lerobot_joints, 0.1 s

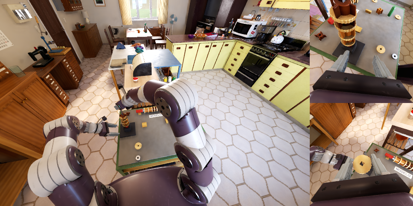R joints -30 26 -1 105 -125 -10 -63, 527 115 393, 54 47 -70, 66 -75 0, 57. L joints 23 35 51 62 -122 -57 -142, 493 200 160, 19 -69 -69, -97 -26 0, 71. Torso joints 759. Base. Camera 23 -14 878, 69 -14 -71, -19 -98 0
{"right_j1.pos": -29.9, "right_j2.pos": 25.7, "right_j3.pos": -1.2, "right_j4.pos": 104.8, "right_j5.pos": -124.7, "right_j6.pos": -9.6, "right_j7.pos": -62.7, "right_grip.pos": 60, "left_j1.pos": 23.0, "left_j2.pos": 34.7, "left_j3.pos": 51.3, "left_j4.pos": 62.1, "left_j5.pos": -122.2, "left_j6.pos": -57.3, "left_j7.pos": -141.7, "left_grip.pos": 75, "t1.pos": 758.9, "forward.pos": 0.0, "left.pos": 0.0, "turn_left.pos": 0.0}

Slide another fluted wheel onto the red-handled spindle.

{"right_j1.pos": -29.7, "right_j2.pos": 28.5, "right_j3.pos": -3.2, "right_j4.pos": 102.9, "right_j5.pos": -129.5, "right_j6.pos": -10.4, "right_j7.pos": -58.0, "right_grip.pos": 52, "left_j1.pos": 23.0, "left_j2.pos": 34.8, "left_j3.pos": 51.3, "left_j4.pos": 62.1, "left_j5.pos": -122.2, "left_j6.pos": -57.3, "left_j7.pos": -141.7, "left_grip.pos": 75, "t1.pos": 758.9, "forward.pos": 0.1, "left.pos": -0.1, "turn_left.pos": 0.0}
